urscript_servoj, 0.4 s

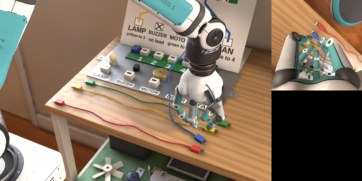R joints 36 23 110 0 47 -109, 462 -290 890, 0 0 -100, 29 96 0, 38, tips 0 -33 147, 16 -5 147, 14 20 147, -14 19 147, -15 -5 147. Torso joints 613. Base. Camera -264 -532 1583, 68 39 -62, 47 -88 -4
servoj([0.6268, 0.3979, 1.9261, 0.0042, 0.8142, -1.9098])
rq_move(194)
set_thumb([0.000, -0.033, 0.147])
set_index([0.016, -0.005, 0.147])
set_middle([0.014, 0.020, 0.147])
set_ring([-0.014, 0.019, 0.147])
set_little([-0.015, -0.005, 0.147])
set_torso([0.613])
set_base([0.000, 0.000, 0.0000])

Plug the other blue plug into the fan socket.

servoj([0.6195, 0.4734, 1.9383, 0.0036, 0.7287, -1.8253])
rq_move(193)
set_thumb([0.000, -0.033, 0.146])
set_middle([0.014, 0.019, 0.147])
set_ring([-0.015, 0.020, 0.147])
set_base([0.000, 0.000, 0.0001])
